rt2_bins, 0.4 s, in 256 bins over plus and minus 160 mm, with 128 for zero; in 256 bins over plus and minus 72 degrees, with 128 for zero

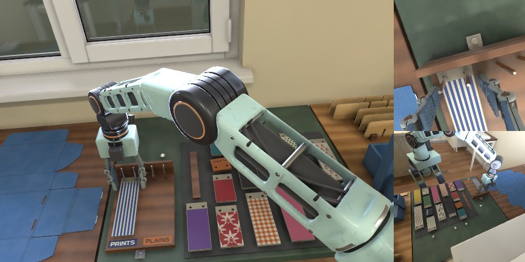R 646 260 37, 0 1 -100, -35 -94 -1, 66. Camera -15 299 703, 73 -28 -62, -40 -91 -5

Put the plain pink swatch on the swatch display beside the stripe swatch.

0 128 128 145 128 128 128 129
